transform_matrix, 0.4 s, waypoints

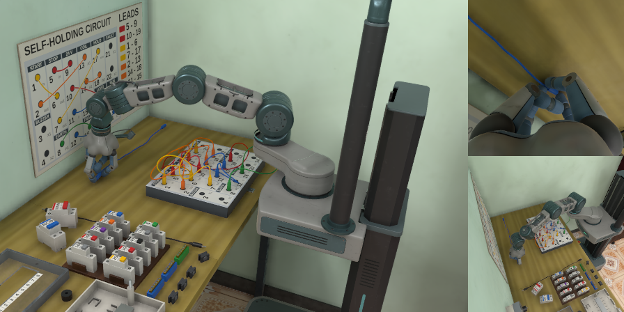R 742 50 -17, 12 -9 -99, 3 100 -9, 0, tips 0 28 121, 10 0 156, 0 42 159, -10 0 156. Base. Camera -161 1314 870, 29 -83 -47, -93 -36 6
matrix: -0.992 0.035 0.122 0.742 0.024 0.996 -0.091 0.050 -0.125 -0.087 -0.988 -0.017; gripper: 0.000; thumb: 0.000 0.028 0.121; index: 0.010 0.000 0.156; middle: 0.000 0.042 0.159; ring: -0.010 0.000 0.156
base: 0.000 0.000 0.000

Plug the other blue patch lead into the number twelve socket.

matrix: -0.992 0.037 0.120 0.742 0.025 0.995 -0.098 0.049 -0.123 -0.094 -0.988 -0.019; index: -0.005 0.000 0.147; middle: 0.000 0.031 0.155; ring: 0.004 0.000 0.149
